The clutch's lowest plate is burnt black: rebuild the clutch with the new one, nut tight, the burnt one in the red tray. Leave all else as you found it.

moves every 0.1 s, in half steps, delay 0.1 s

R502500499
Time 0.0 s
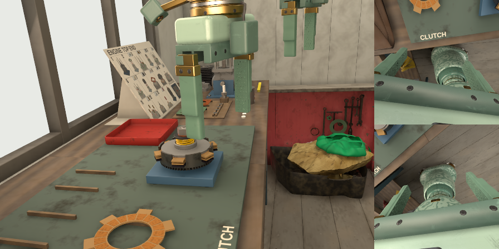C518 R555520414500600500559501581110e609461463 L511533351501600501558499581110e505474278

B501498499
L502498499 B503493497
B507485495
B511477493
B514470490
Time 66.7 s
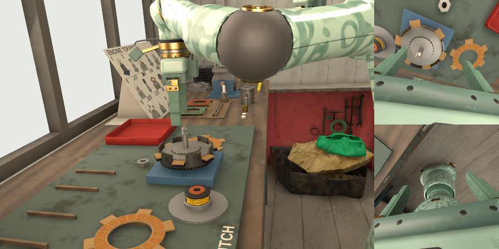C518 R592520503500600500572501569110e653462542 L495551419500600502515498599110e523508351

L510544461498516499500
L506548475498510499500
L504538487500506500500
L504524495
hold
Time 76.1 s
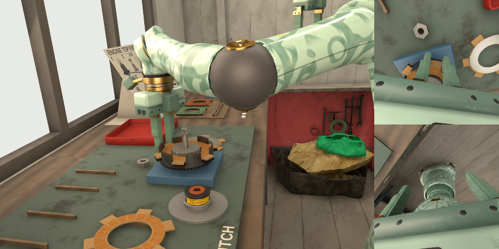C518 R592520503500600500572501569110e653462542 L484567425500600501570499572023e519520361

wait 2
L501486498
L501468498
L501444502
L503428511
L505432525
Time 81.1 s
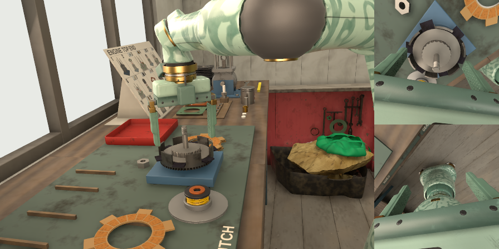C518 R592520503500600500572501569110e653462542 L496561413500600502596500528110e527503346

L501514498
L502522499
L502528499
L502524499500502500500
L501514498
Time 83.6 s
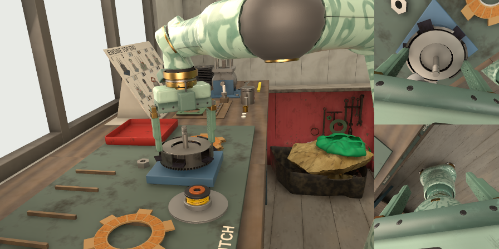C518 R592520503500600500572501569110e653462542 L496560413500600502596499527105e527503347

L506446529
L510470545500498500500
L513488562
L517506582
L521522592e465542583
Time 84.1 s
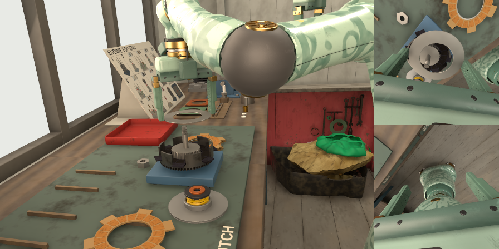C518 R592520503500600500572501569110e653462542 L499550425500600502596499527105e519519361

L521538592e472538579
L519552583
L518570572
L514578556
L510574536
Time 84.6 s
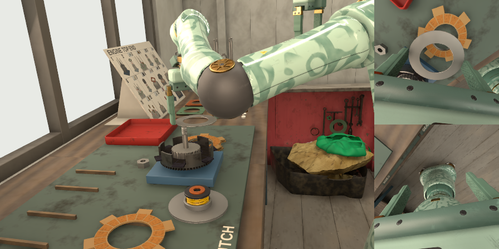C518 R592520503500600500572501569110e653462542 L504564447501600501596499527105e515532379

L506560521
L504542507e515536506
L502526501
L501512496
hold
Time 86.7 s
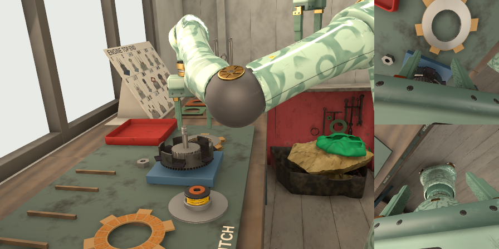C518 R592520503500600500572501569110e653462542 L501561436500600502599500489044e518529367

L493494460498526499496
L495502474498516499500
L500504487500508500500
L499502496
hold
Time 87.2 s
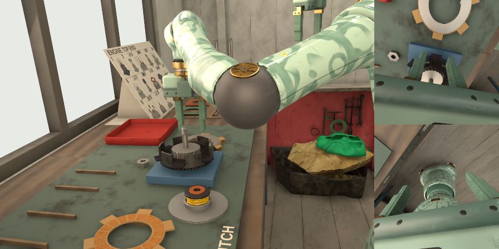C518 R592520503500600500572501569110e653462542 L500561430500600502597500475040e520528362

L500500500
hold
hold
L502506499
L503514497
L503524497
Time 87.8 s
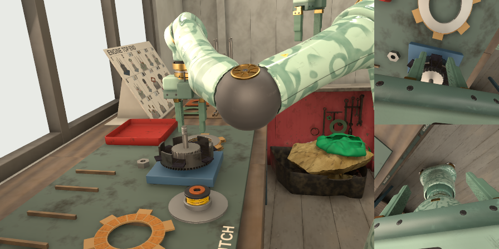C518 R592520503500600500572501569110e653462542 L500563429500600502597500475040e521529362

L502530499
L502526499
L502518499
L502508499
hold
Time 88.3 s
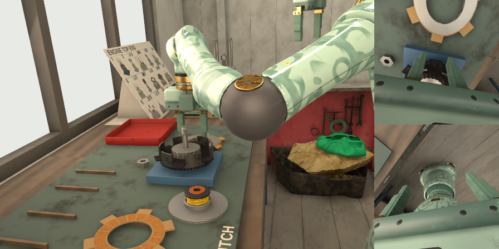C518 R592520503500600500572501569110e653462542 L501569429500600502597500475040e522532361

L500500500
L500500500500500500460
hold
hold
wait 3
L500486500
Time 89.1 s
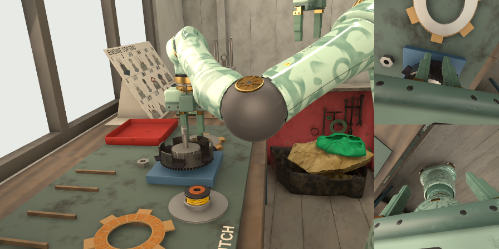C518 R592520503500600500572501569110e653462542 L501569429500600502597500475023e522532361

L500470500e493486504
L500444500e488470507
L499428504
L497430512500504500500
L493444523500508500500e478460525
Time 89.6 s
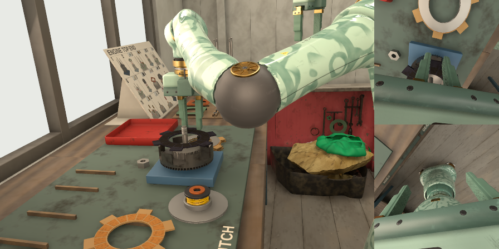C518 R592520503500600500572501569110e653462542 L500556430500600502597500475023e518524364

L484466539500514500500e476474539
L478484554500520500500e475490555
L472500573500528500500e476502572
L468510586500532500500e477502583
L467522590501534502500e482506589
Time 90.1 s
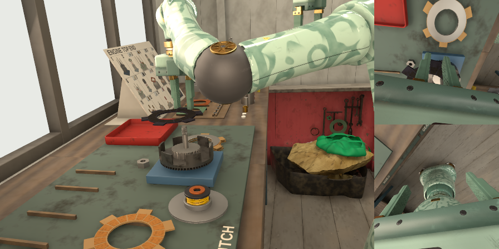C518 R592520503500600500572501569110e653462542 L495551444501600501590499457023e512521380

L464532592501534502500
L464538592501534502500
L464542592501534502500
L465542588501532502500
L468542586502532501500
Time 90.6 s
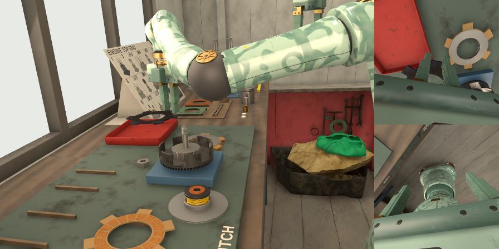C518 R592520503500600500572501569110e653462542 L484560469501600501572500431023e512528408

L472542581500532500500
L475536570499526502500
L483526549501518502500
L491516529501512502500
L496508513
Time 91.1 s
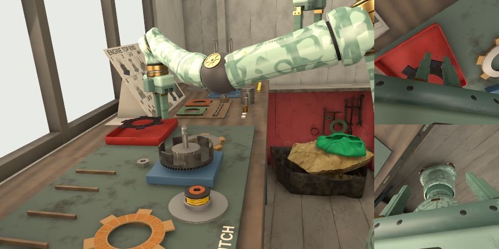C518 R592520503500600500572501569110e653462542 L478568488501600501554500416023e519528430

L499504504
L500502500
hold
hold
hold
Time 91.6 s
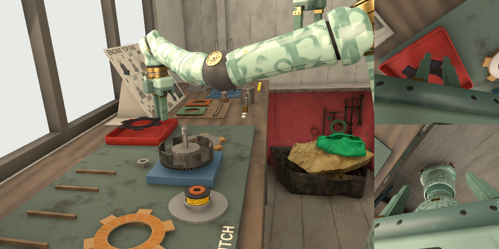C518 R592520503500600500572501569110e653462542 L477569489500600502553501415023e519528430

L502508501500502500500
L504518501500504500500
L506528502
L504534501500502500500
L502528501
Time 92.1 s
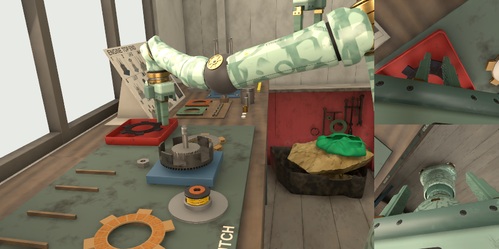C518 R592520503500600500572501569110e653462542 L478575489501600501551501414023e520531431

L502516501
L500506500
L500502500
hold
hold
L501502498500500500510
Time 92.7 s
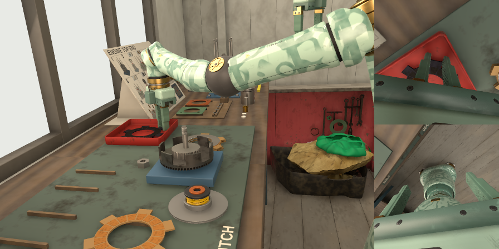C518 R592520503499600500572501569110e653462542 L478577490500600502551501414023e520531431

L501502498500500500509
hold
hold
L501496498
L500484500
L501466498
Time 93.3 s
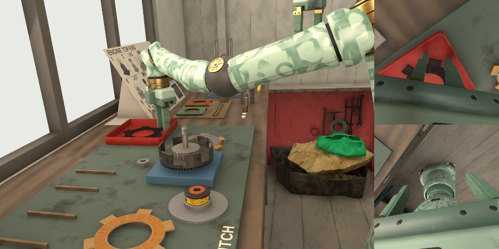C518 R592520503500600500572501569110e653462542 L477576490501600502551501414032e520531430

L502450494
L501452482499496502500
L500464465499492502500
L501478442500488500500
L499484420501484498500
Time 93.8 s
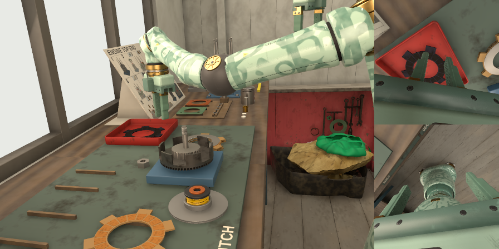C518 R592520503500600500572501569110e653462542 L478566482499600502555502417032e516531422

L499486406501482498500
L501486398500482500500
L502488396498480499503
L500488394499480498500
L502486396501480498500
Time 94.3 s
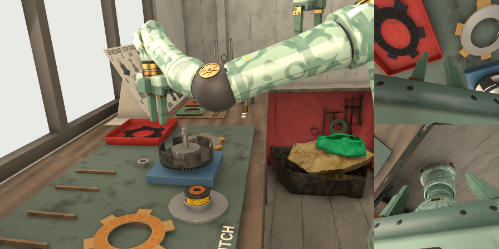C518 R592520503500600500572501569110e653462542 L478563455499600502569502428035e512530394

L502486396501480498500
L500488394499480498500e514480404
L500490396499480498500e519476410
L502494394499478498500e525470407
L502498394501480498503
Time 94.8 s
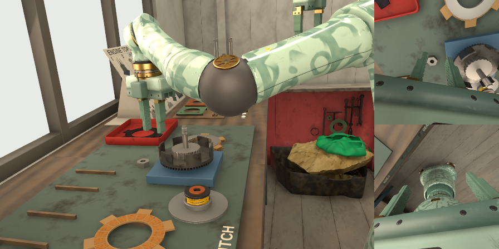C518 R592520503500600499572501569110e653462542 L478560427500600502582501442035e517524367

L502498394500480500500
L502496394498480499500
L502498396499480498500
L501504400501482498500
L501514400500482500500
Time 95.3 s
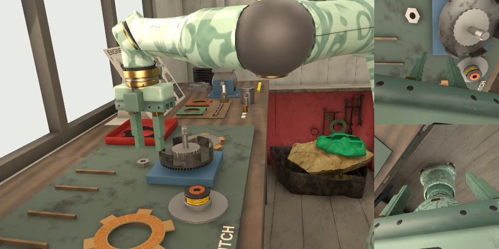C518 R592520503500600500572501569110e653462542 L478561398501600502591500459038e528500346

L501528404500482500500
L501538413500482500500
L501542419500484500500
L502534436500488500500
L502522459500492500500
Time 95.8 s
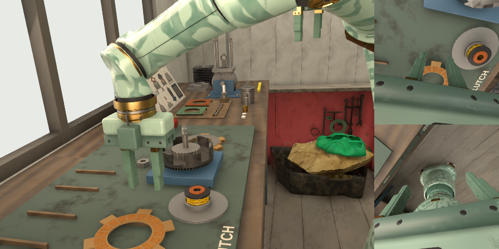C518 R592520503500600500572501569110e653462542 L478571376501600502596500473038e536488341

L500510479
L500504492
hold
hold
hold
L499506502500498500500
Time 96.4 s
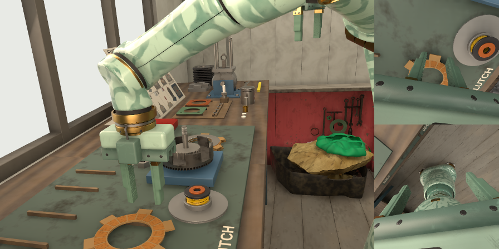C518 R592520503500600500572501569110e653462542 L478573373500600502597500474038e536488341

L499514504500496500500
L499518502
L500516500
L501508498
hold
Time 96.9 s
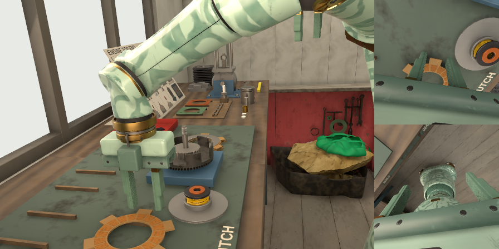C518 R592520503500600500572501569110e653462542 L478577374501600502597500476038e535490341

hold
L500498500499500502462
hold
L500500500500500500500
hold
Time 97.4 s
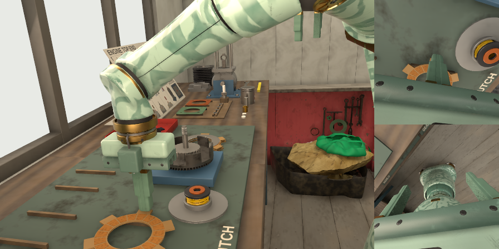C518 R592520503500600500572501569110e653462542 L477577374500600501597500476000e535490341

hold
hold
L500498500500500500540
hold
hold
hold
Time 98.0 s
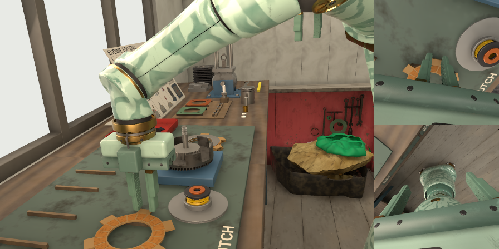C518 R592520503500600500572501569110e653462542 L477577374500600501597500476040e535490341

L502494499
L502486499
L500482500
L500482500
L502486501
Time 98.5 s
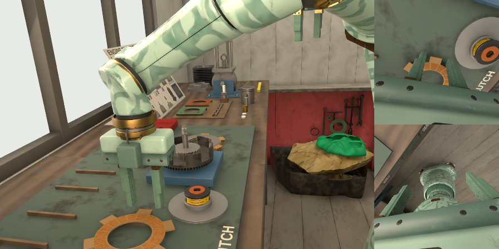C518 R592520503500600500572501569110e653462542 L477574374500600501597500476040e535488341

hold
hold
hold
L501506498
L501514498
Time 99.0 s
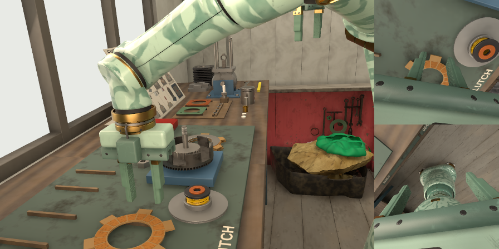C518 R592520503500600500572501569110e653462542 L477573374500600501597500476040e536488341

L500518500
L500518500
hold
hold
hold
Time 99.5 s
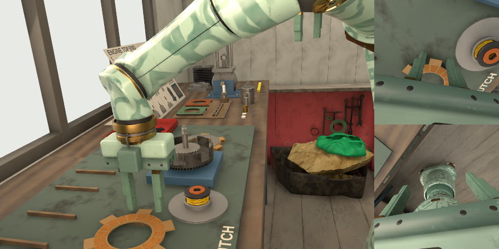C518 R592520503500600500572501569110e653462542 L477577374500600501597500476040e535490341

L502500501500500500460
hold
hold
L501498498
hold
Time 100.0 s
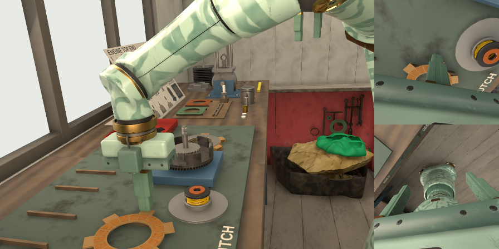C518 R592520503500600500572501569110e653462542 L477577374500600501597500476000e535490341

hold
hold
L500500500500500500540
hold
hold
L502498501
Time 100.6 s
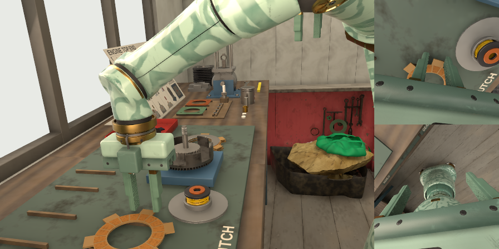C518 R592520503500600500572501569110e653462542 L477577373500600501597500476040e535490341

L502494501
L500486500
L500482500
L502482499
L502486499
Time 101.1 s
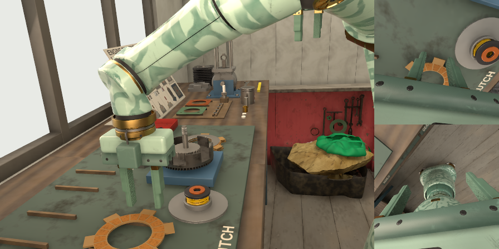C518 R592520503500600500572501569110e653462542 L477575374500600501597500476040e535489341

L500492500
hold
hold
hold
L505498497500506500500
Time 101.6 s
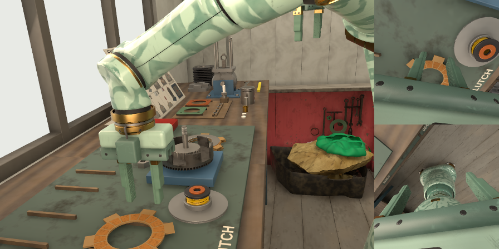C518 R592520503500600500572501569110e653462542 L477573374500600501597500476040e536488341

L509498497500512500500
L509498497502514501500
L507500498502512501500
L505500497500508500500
hold
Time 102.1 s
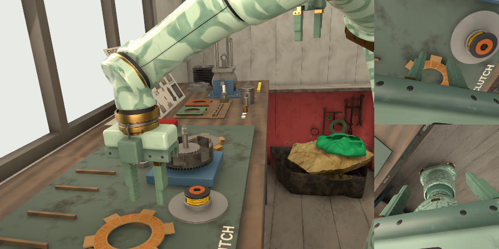C518 R592520503500600500572501569110e653462542 L479573373500600502594501466040e537487340

hold
hold
L500506500
L502514501
L502518501
L500516500
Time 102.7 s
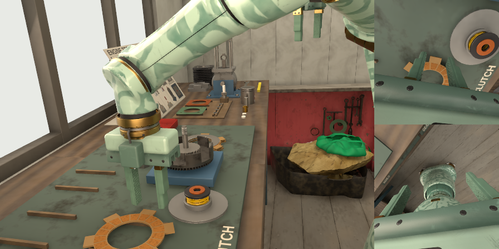C518 R592520503500600500572501569110e653462542 L479575373500600502594500466040e536488341

hold
hold
L501500498500500500460
hold
hold
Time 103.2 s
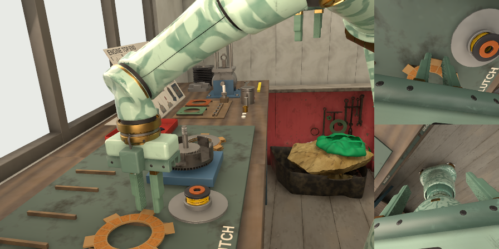C518 R592520503500600500572501569110e653462542 L479577373500600502594500466000e536488341

L502498501
hold
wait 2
L500500500500500500536
hold
hold
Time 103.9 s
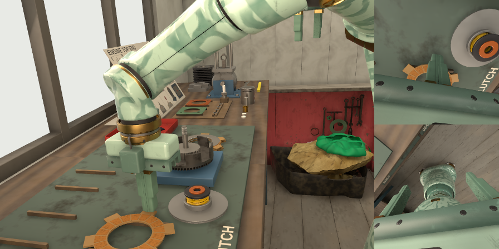C518 R592520503500600500572501569110e653462542 L479577373500600502594500466028e536488341

hold
L502500499500502500500
L502504499500504500500
L502504499499502502464
hold
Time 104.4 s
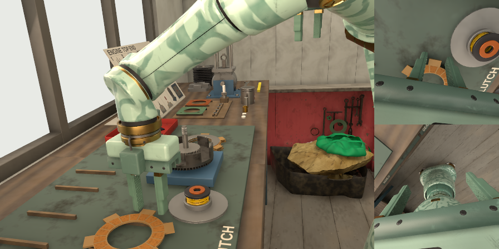C518 R592520503500600500572501569110e653462542 L479578373500600502593501464027e536488341

L501498498500500500500
hold
hold
hold
L501488502
L503474505
